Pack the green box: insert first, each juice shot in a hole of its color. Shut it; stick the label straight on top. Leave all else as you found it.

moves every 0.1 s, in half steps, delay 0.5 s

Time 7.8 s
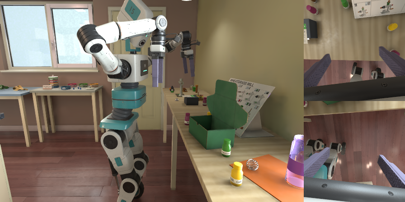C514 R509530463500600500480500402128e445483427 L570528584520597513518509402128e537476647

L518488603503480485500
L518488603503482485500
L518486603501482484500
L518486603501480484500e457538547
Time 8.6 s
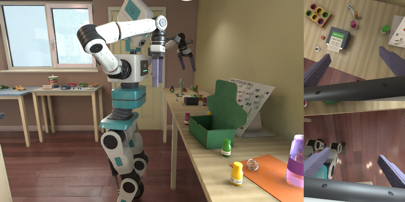C514 R509530463500600500480500402128e445483427 L579523629536590523547503412128e519487675

hold
hold
hold
hold
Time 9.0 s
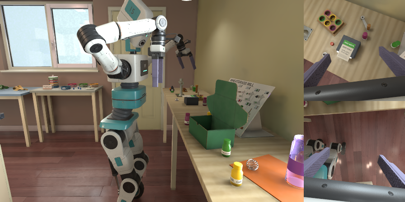C514 R509530463500600500480500402128e445483427 L581521643541588526555499416128e513492680

R499500498
R500500496500504500500
R501500493502506499500
R500500491503508496500e488506499
R498500488503510496500e484506499
R497500486503512496500e486510499
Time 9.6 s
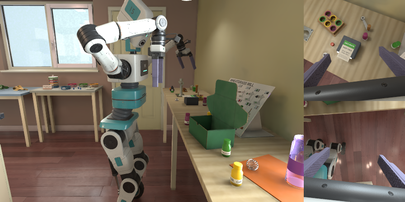C514 R509530463500600500480500402128e445483427 L581521642541587526555500416128e513492680

R498502483503514496500e485514497 L500500500
R499504480504516498500e485516497
R499504480505516497500e485518497
R499504480505518497500e481522494
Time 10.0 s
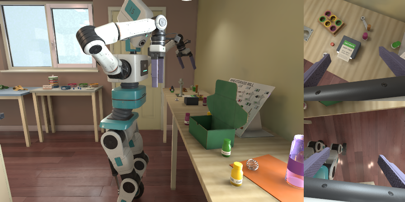C514 R509530461501600501476502403128e444484427 L582521642541587526555500416128e513492680

R499506480504520495500e481524494
R499508480507520496500e481528494
R500510482509518495500e484530495
R501512481509520495500e486530496
